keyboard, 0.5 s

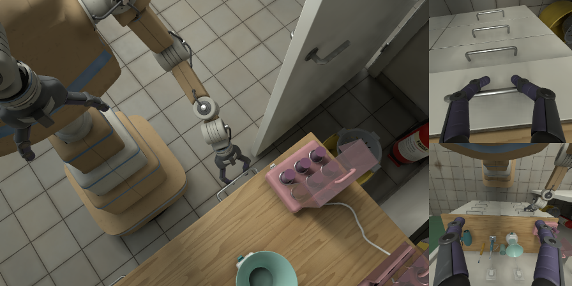R -255 549 202, 0 100 0, 79 0 61, 126, tips 0 -74 146, 0 74 147. L 84 1148 250, 35 84 -40, 82 -7 57, 38, tips 0 27 146, 0 -27 147. Camera 1193, 0 95 31, 100 0 0

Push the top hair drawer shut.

L> d7 s9 z3
